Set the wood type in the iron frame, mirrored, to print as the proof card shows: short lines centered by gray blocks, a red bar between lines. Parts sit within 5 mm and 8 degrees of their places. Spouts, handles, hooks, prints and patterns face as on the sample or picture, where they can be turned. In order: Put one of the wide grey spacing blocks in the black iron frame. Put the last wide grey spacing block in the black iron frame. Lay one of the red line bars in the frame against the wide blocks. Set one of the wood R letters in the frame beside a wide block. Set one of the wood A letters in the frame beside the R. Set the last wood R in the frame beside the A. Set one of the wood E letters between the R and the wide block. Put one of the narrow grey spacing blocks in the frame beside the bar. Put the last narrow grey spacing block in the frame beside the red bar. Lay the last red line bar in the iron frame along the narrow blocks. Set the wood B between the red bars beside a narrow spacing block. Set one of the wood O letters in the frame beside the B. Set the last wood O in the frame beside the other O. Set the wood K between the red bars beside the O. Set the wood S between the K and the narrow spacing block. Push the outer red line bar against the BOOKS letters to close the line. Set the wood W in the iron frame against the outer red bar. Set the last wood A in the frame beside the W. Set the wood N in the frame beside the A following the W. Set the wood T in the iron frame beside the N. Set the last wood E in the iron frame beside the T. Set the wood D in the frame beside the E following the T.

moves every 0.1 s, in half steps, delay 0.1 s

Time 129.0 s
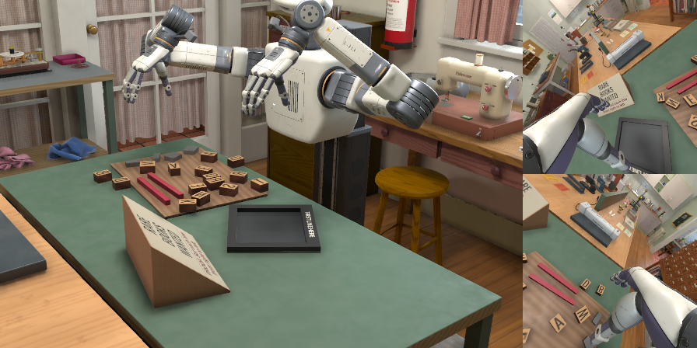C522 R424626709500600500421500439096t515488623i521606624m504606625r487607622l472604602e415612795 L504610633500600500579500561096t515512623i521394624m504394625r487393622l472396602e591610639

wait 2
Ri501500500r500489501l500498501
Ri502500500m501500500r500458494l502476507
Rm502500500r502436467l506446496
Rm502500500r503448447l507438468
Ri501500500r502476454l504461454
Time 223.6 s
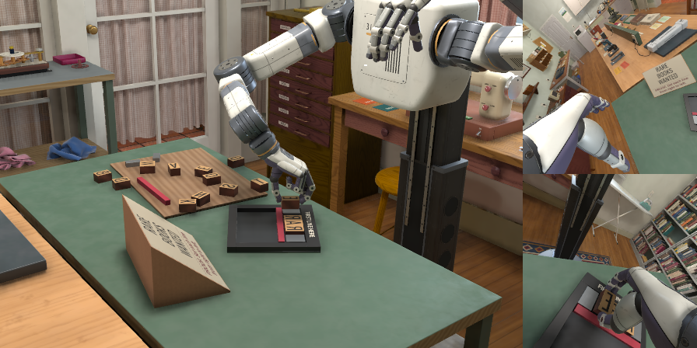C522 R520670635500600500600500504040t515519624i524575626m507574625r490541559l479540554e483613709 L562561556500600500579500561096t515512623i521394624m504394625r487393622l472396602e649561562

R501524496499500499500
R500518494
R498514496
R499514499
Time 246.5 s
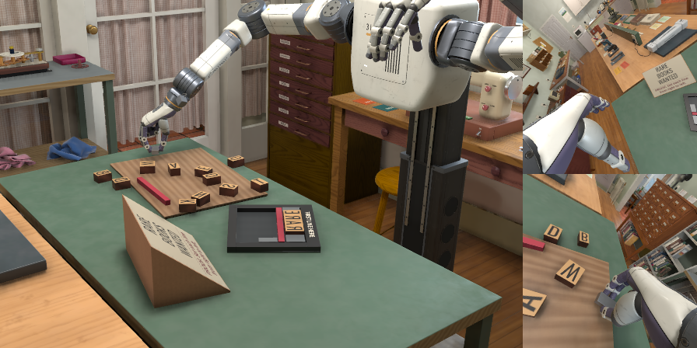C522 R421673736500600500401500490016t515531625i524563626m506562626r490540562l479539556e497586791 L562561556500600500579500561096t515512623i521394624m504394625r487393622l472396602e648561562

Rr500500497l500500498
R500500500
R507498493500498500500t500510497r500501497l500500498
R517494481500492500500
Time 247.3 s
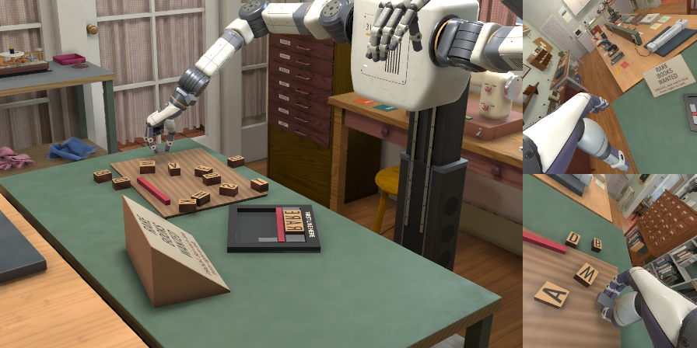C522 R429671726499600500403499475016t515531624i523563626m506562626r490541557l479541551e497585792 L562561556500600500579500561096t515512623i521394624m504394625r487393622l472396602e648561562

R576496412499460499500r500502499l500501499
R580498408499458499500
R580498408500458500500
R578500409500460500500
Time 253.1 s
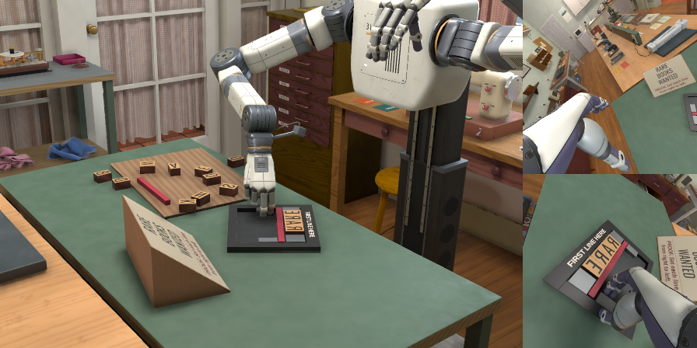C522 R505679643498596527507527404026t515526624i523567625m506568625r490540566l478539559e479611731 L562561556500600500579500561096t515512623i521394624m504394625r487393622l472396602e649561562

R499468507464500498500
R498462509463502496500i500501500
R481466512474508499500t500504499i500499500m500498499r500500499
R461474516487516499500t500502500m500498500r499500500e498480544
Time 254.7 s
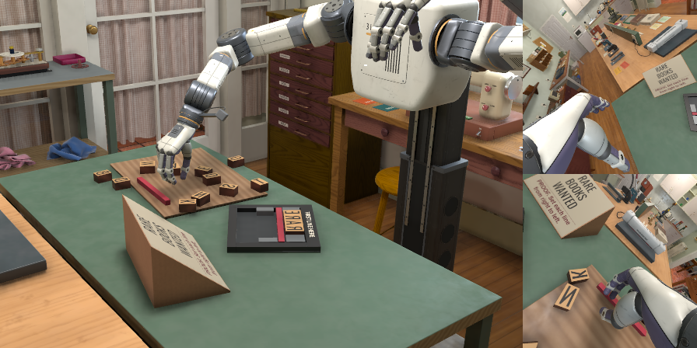C522 R443669666501600500429500429022t515528624i523566625m506565625r490540566l478539560e482603762 L562561556500600500579500561096t515512623i521394624m504394625r487393622l472396602e649561562

R438510522500526500500
R458506514499518501500
R479502508
hold
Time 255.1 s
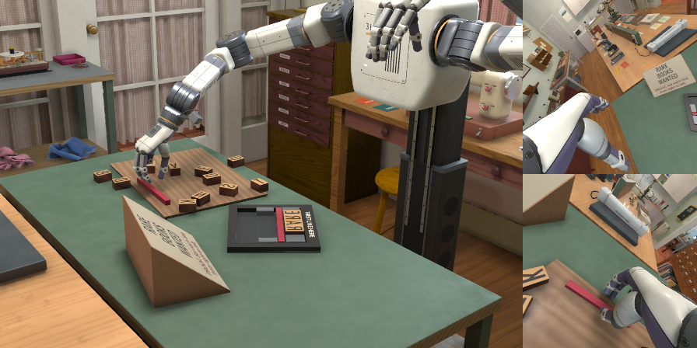C522 R429671671501600500417501444022t515528624i523566625m506565625r490540566l478539560e481604760 L562561556500600500579500561096t515512623i521394624m504394625r487393622l472396602e649561562

hold
hold
hold
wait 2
R500510500
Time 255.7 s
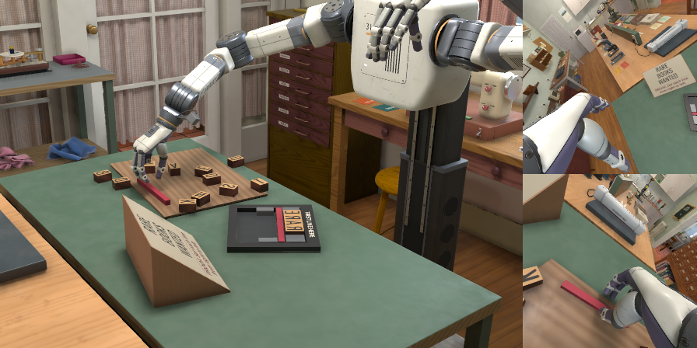C522 R428671672500600500416500445022t515528624i523566625m506565625r490540566l478539560e481604760 L562561556500600500579500561096t515512623i521394624m504394625r487393622l472396602e649561562

R500522500
R501532499
R501534499
R500530500
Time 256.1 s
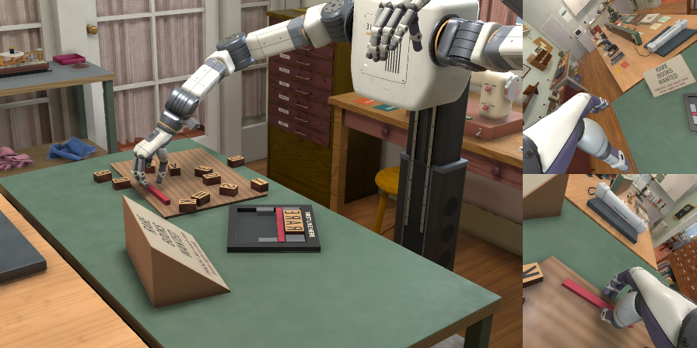C522 R428675672500600500416500445022t515528624i523566625m506565625r490540566l478539560e481605759 L562561556500600500579500561096t515512623i521394624m504394625r487393622l472396602e649561562

R500524500t500505500i500496500m500495500
R500514500
R500508500t500505500i500496500m500495500
Rt500505500i500495500m500495500
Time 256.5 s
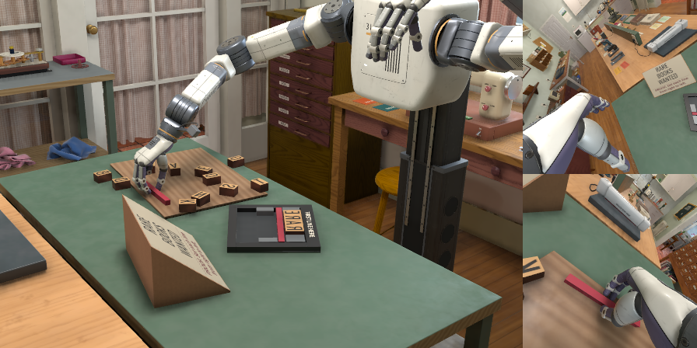C522 R428680672500600500416500445015t515532625i523563625m506561625r490540566l478539560e482608758 L562561556500600500579500561096t515512623i521394624m504394625r487393622l472396602e649561562

R500502500t499500500m500495500
Ri500495500m500500499
R500500500t500504499i500499500m500498499
R500490500t501510497i500499499m500497498r500500498l501500498
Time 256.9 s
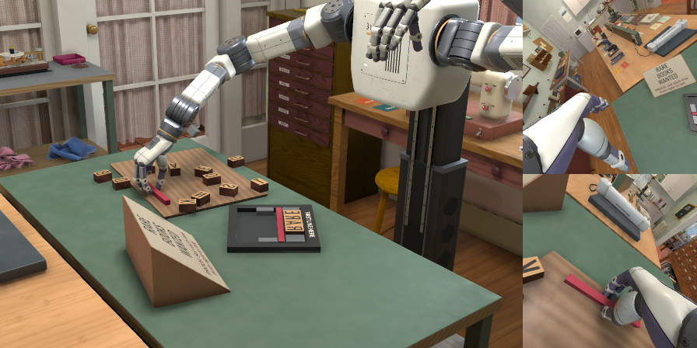C522 R428680672500600500416500445012t515532625i524559626m506559625r490540566l478539560e482608758 L562561556500600500579500561096t515512623i521394624m504394625r487393622l472396602e649561562

R500476500t501512497i499498499m500495499r500500497
R500460500i499496498m500495498l501500497
R500456500r500500497l501500497
R500468500t500509497r500500497e495482506
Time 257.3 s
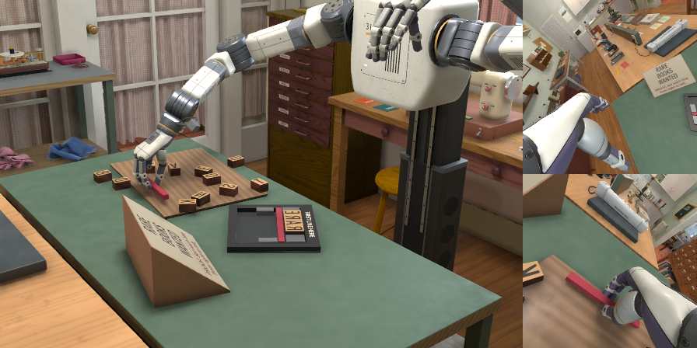C522 R428675672500600500416500445010t515534624i523560625m507560626r490540563l479539557e482606759 L562561556500600500579500561096t515512623i521394624m504394625r487393622l472396602e649561562

Rr500500497l500500498
Rr500500497l500500498
hold
Rt501509498r500501497l500501498
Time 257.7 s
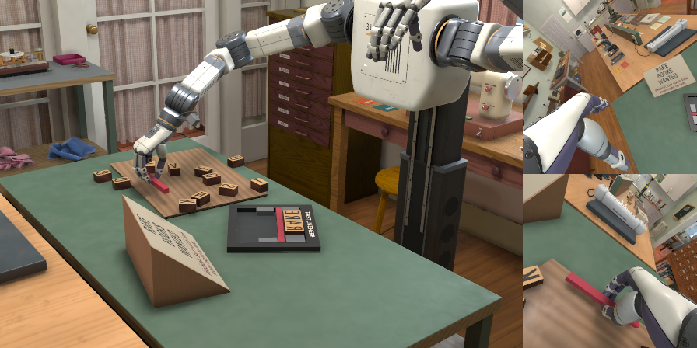C522 R428672672500600500416500445010t515534624i523560625m507559626r491540559l479540554e481604760 L562561556500600500579500561096t515512623i521394624m504394625r487393622l472396602e649561562

R508496494500502500500
R522492485500506500500
R541490469500510500500r499501498l500501498
R557492457500512500500
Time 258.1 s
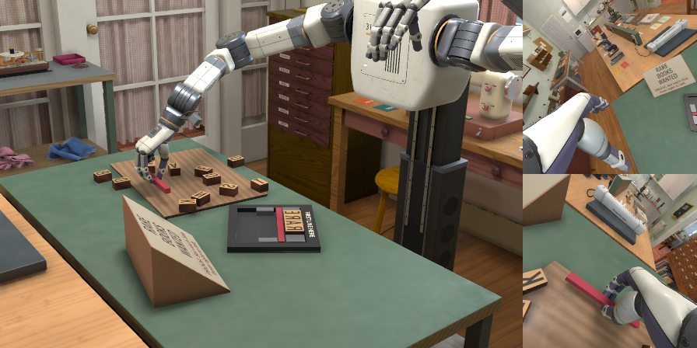C522 R432671669500600500414500448010t516534625i523560625m507559626r490541557l479541553e481605759 L562561556500600500579500561096t515512623i521394624m504394625r487393622l472396602e649561562

R575496443501516499500
R591498434503518500500r500502499l500501499e496528448
R601500426500520500500e496532435
R602500425500522500500e500536425
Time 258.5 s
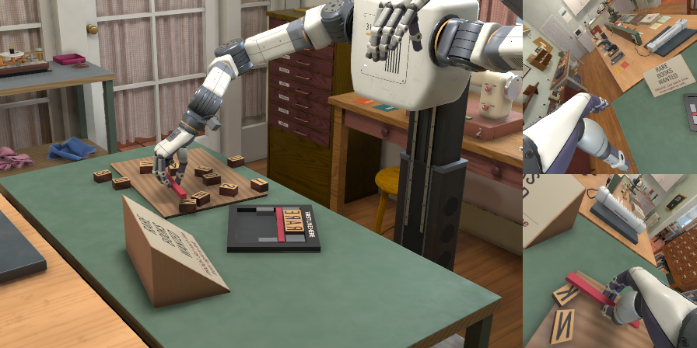C522 R446670659500600500410500457010t516534625i523560625m507559626r490542556l478542551e481609753 L562561556500600500579500561096t515512623i521394624m504394625r487393622l472396602e649561562

R601500426500522500500e505540416
R601500426500522500500e510540407
R601504426500522500500e516540401
R602506425501522499500
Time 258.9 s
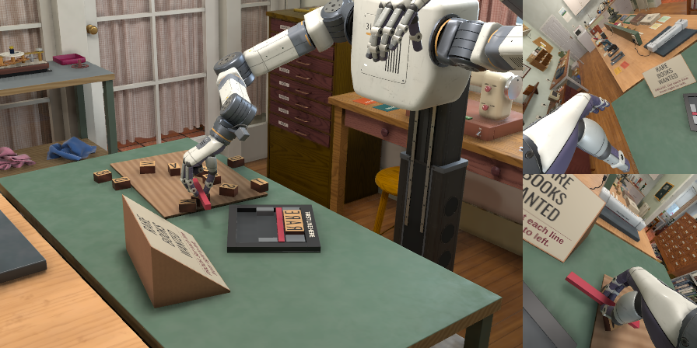C522 R466670644500600500404500471010t516534625i523560625m507559626r490543556l478542551e481616738 L562561556500600500579500561096t515512623i521394624m504394625r487393622l472396602e649561562

R601506426501520499500
R598506426500520500500
R591510434500520500500e543530401
R580510443500518500500e540522413
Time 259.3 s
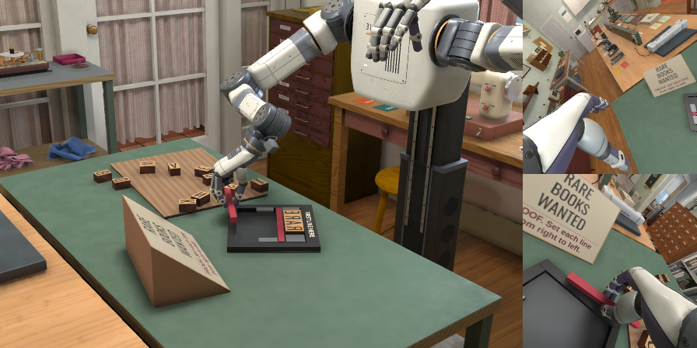C522 R485671630500600500401500485010t516534625i523560625m507559626r490543556l478542551e487624717 L562561556500600500579500561096t515512623i521394624m504394625r487393622l472396602e649561562

R560506457501512501500
R539504471500508500500
R522502485
R508502494
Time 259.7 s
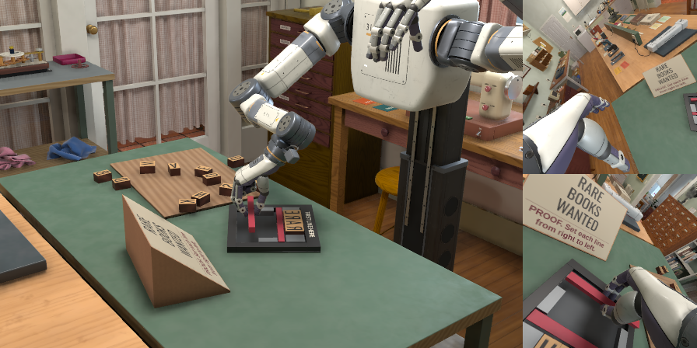C522 R497673622500600500400500494010t516534625i523560625m507559626r490543556l478542551e495628703 L562561556500600500579500561096t515512623i521394624m504394625r487393622l472396602e648561562

R501500499
hold
hold
hold
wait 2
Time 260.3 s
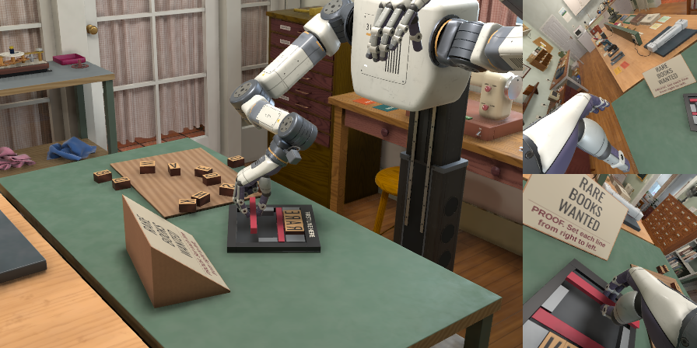C522 R497673622500600500400500493010t516534625i523560625m507559626r490543556l478542551e495628702 L562561556500600500579500561096t515512623i521394624m504394625r487393622l472396602e648561562

R500514500
R500528500
R500532500
R500528500
R500522500
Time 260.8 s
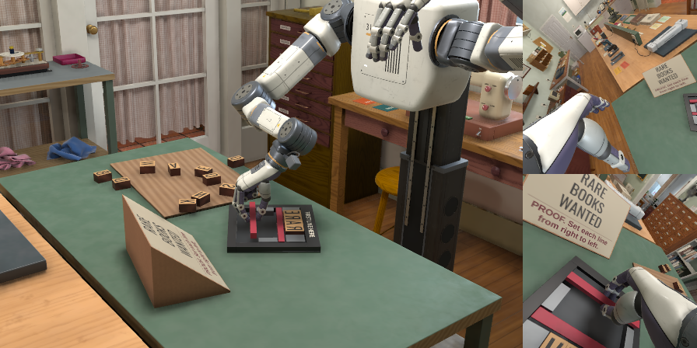C522 R497677622500600500400500493010t516534625i523560625m507559626r490543556l478542551e496630703 L562561556500600500579500561096t515512623i521394624m504394625r487393622l472396602e649561562

R500518500
R500512500
R500508500t500507498i500497499m499496498
R500504500500502500500t500502500i500499500m500499500
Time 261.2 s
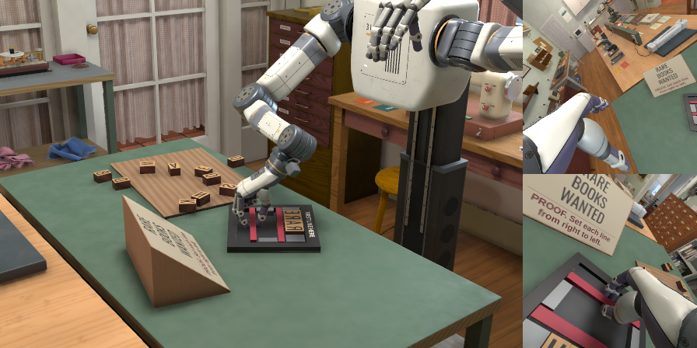C522 R497681622500600500400500493010t516534625i524560625m507559625r490543556l478542551e497631703 L562561556500600500579500561096t515512623i521394624m504394625r487393622l472396602e648561562

Rt500499500i500501500m500501500
Rt500497500i500503500m500503500
Rt500496500i500505500m500505500
Ri500504500m500504500
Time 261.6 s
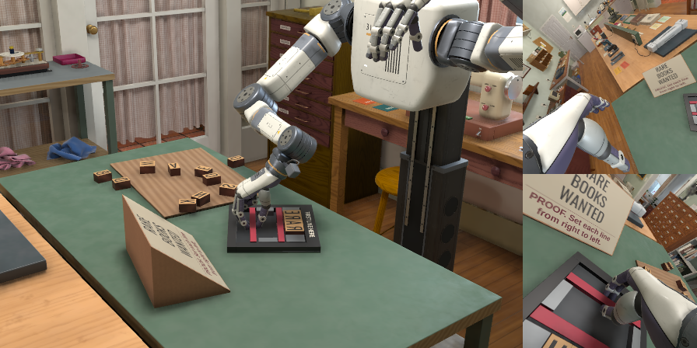C522 R497681622500600500400500494014t515532625i524561625m506561626r490543556l478542551e497631703 L562561556500600500579500561096t515512623i521394624m504394625r487393622l472396602e648561562

Ri500501500r500498502l500499502
Rr500499504l500499503
Rr500498507l500499505
Rt500500499r500499506l500499504
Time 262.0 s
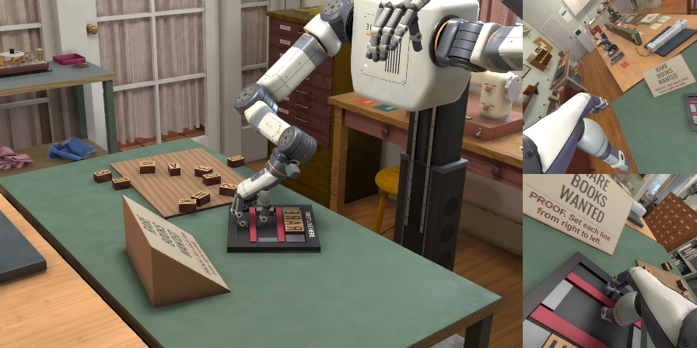C522 R497681622500600500400500494020t515529625i524564625m506564626r490542557l478541552e497631703 L562561556500600500579500561096t515512623i521394624m504394625r487393622l472396602e648561562

Rr500499503
Rr500500502l500500502
Rr500500502
Rl501500502
Rr500499502l501498503
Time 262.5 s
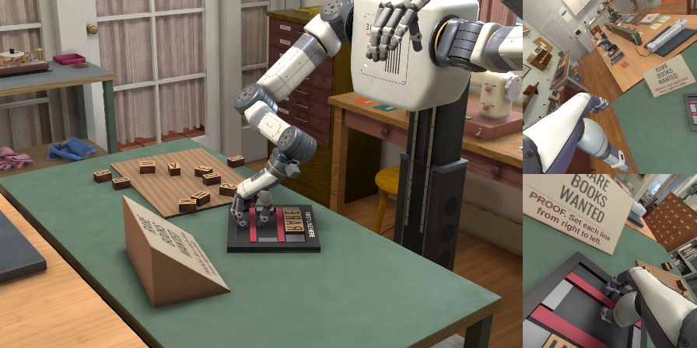C522 R497681622500600500400500494020t515529624i524564625m506564626r490541564l478541557e497631703 L562561556500600500579500561096t515512623i521394624m504394625r487393622l472396602e648561562

hold
Rr500500501l500499501
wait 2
R500488500l501500500
R500476500
R500464500e488482495
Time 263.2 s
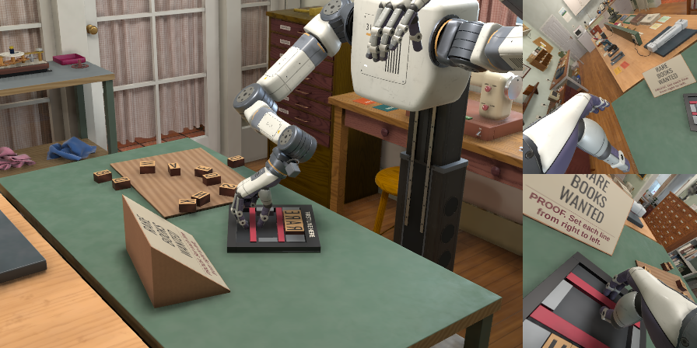C522 R497680622500600500400500494020t515529624i524564625m506564626r490540566l479539559e497631703 L562561556500600500579500561096t515512623i521394624m504394625r487393622l472396602e648561562

R499460501t500494500i500507500m500506499
R486466509500496500500t500484500i500516500m500516499
R470478522500494500500m500515500
R447484536500492500500i500510500
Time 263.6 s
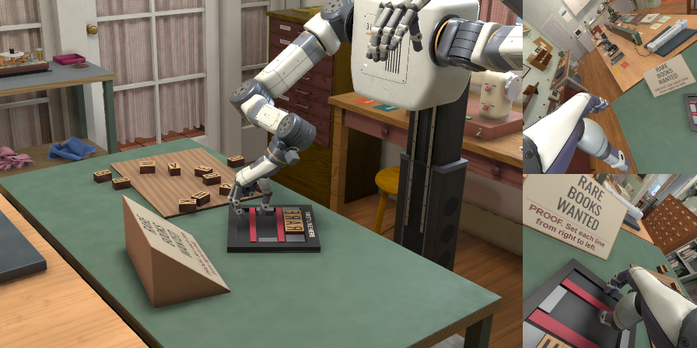C522 R496673623500600500400500493039t515520624i524574625m507574625r490540566l479539559e495628703 L562561556500600500579500561096t515512623i521394624m504394625r487393622l472396602e649561562

R432488546500490500500
R415490559500486500500e456472582
R406492569500484500500e456466595
R401492572500484500500e462464600
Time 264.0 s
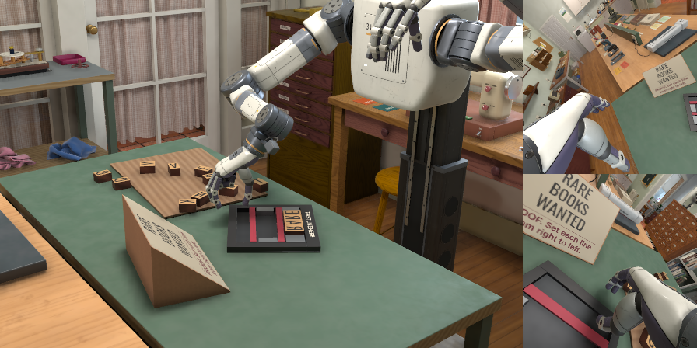C522 R481671632500600500401500485052t515513624i524580625m507580625r490540566l479539559e488624715 L562561556500600500579500561096t515512623i521394624m504394625r487393622l472396602e649561562

R398494575500484500500e470462599
R398494572500484500500
R399496571500484500500
R399496571500484500500
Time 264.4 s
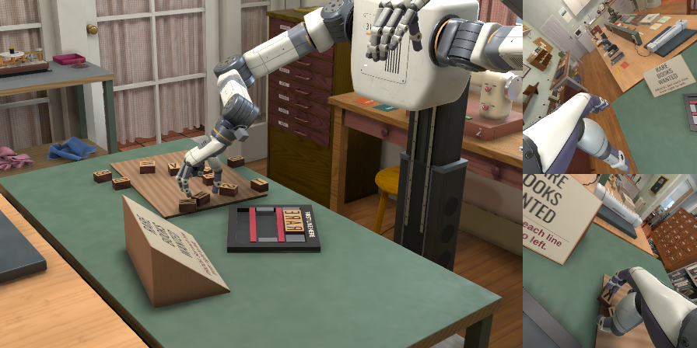C522 R462669647500600500403500474052t515513624i524580625m507580625r490540566l479539559e481617735 L562561556500600500579500561096t515512623i521394624m504394625r487393622l472396602e649561562

R398498572500484500500
R399498571500484500500e497462570
R399498571500484500500e498462560
R398498572499484501500e500464554
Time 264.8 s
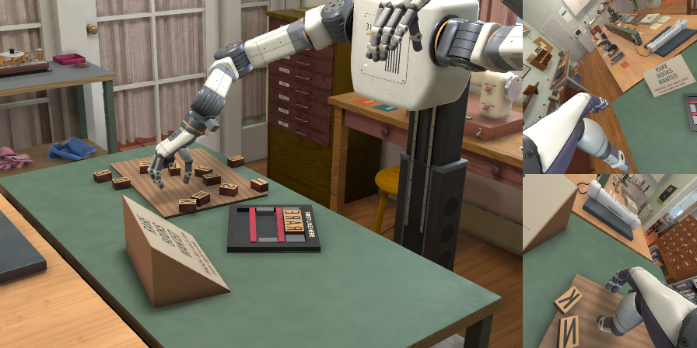C522 R439669662500600501407501462052t515513624i524580625m507580625r490540566l479539559e480608752 L562561556500600500579500561096t515512623i521394624m504394625r487393622l472396602e649561562

R399502574499484501500
R399502571500484500500
R399504571500484500500
R399504571500484500500
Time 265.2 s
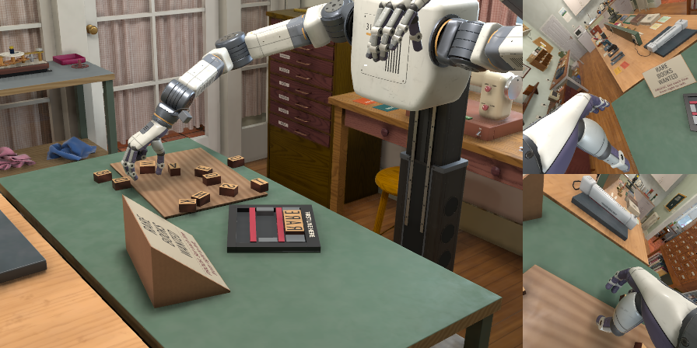C522 R422669675500600500411501454052t515513624i524580625m507580625r490540566l479539559e481604758 L562561556500600500579500561096t515512623i521394624m504394625r487393622l472396602e649561562

R399506574499484501500
R398506572500484503500
R403506569500484503500
R415506559500486500500
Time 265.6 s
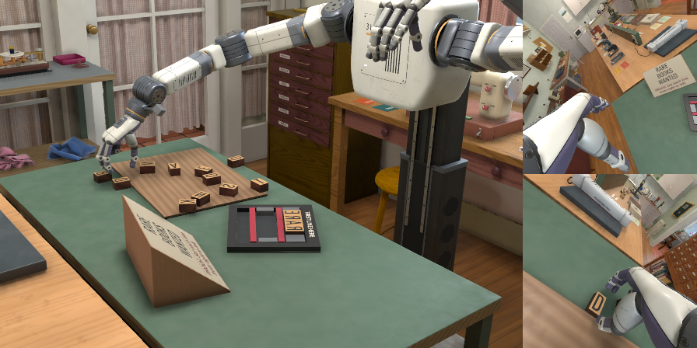C522 R402670689500600500417500444052t515513624i524580625m507580625r490540566l479539559e480602759 L562561556500600500579500561096t515512623i521394624m504394625r487393622l472396602e649561562

R432506549500488500500
R451504534501492501500
R469502523501494501500
R485500511
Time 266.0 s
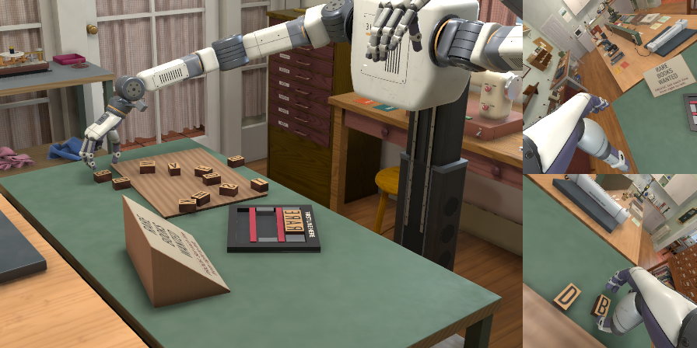C522 R390671698500600500421500439052t515513624i524580625m507580625r490540566l479539559e478604751 L562561556500600500579500561096t515512623i521394624m504394625r487393622l472396602e649561562

hold
hold
hold
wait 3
R499512501
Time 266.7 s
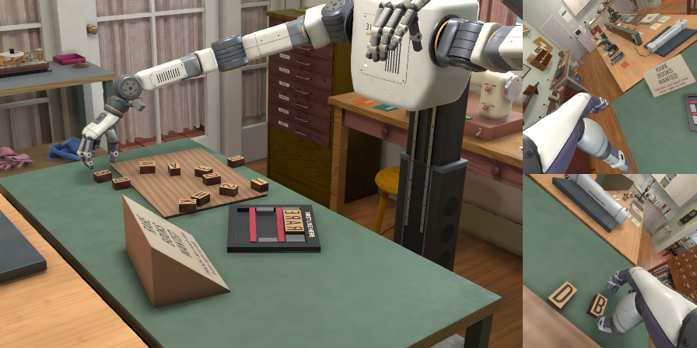C522 R388671698500600500422500438052t515513624i524580625m507580625r490540566l479539559e478604749 L562561556500600500579500561096t515512623i521394624m504394625r487393622l472396602e649561562

R499522501
R500530500
R499530499
R500528500
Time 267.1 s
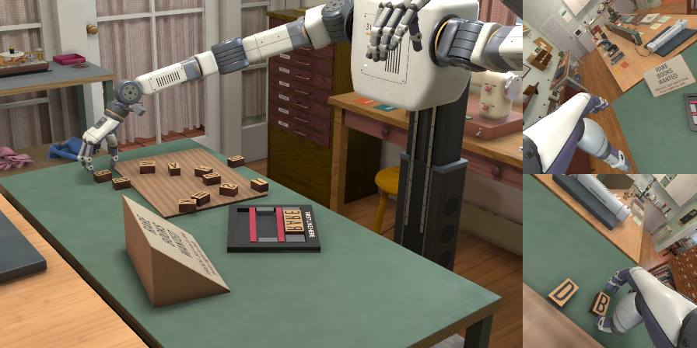C522 R388675699500600500422500438052t515513624i524580625m507580625r490540566l479539559e478606748 L562561556500600500579500561096t515512623i521394624m504394625r487393622l472396602e649561562

R500524500t500506500i500495500m500495500
R501516499
Rt500506500i500495500m500495500
R500502500t500504500i500495500m500495500
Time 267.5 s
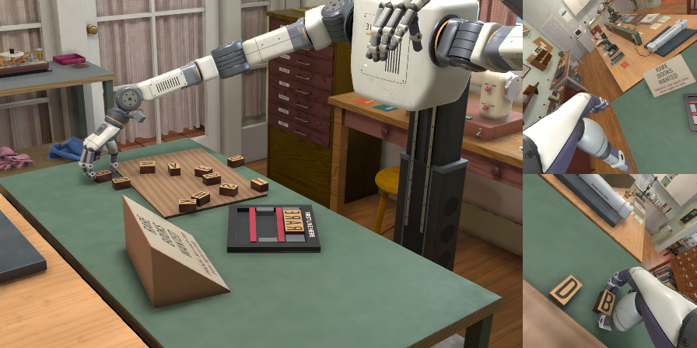C522 R388680699500600500422500438043t515518624i524576625m506576625r490540566l479539559e478608745 L562561556500600500579500561096t515512623i521394624m504394625r487393622l472396602e649561562

Rt500499500i500495500m500495500
Rt500501500i500499500m500499500
R499498501t500506499i500499499m500499499r500500498l500500498
R499488501r500500497
